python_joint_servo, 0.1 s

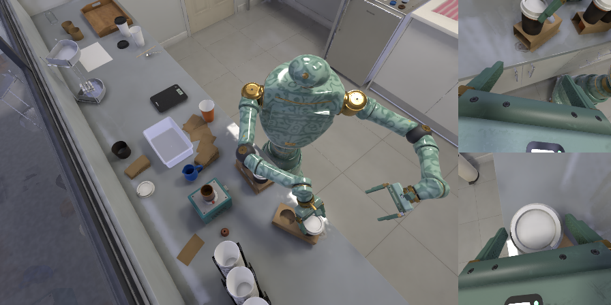R joints 87 4 -73 71 84 -79 42, 619 91 141, 44 41 -80, 70 -71 2, 108. L joints 77 70 -60 86 -80 89 -88, 520 334 189, 22 -74 -64, -96 -28 0, 110. Torso joints 328. Base. Camera 898 -186 1199, -48 -12 -87, -15 99 -5
right.servo_j([1.512, 0.074, -1.274, 1.236, 1.459, -1.372, 0.737])
right.gripper.move(0.108)
left.servo_j([1.343, 1.226, -1.051, 1.507, -1.394, 1.548, -1.544])
left.gripper.move(0.110)
torso.move(0.328)
base.move(0.000, 0.000, 0.000)

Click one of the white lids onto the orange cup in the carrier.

right.servo_j([1.513, 0.073, -1.274, 1.233, 1.459, -1.371, 0.735])
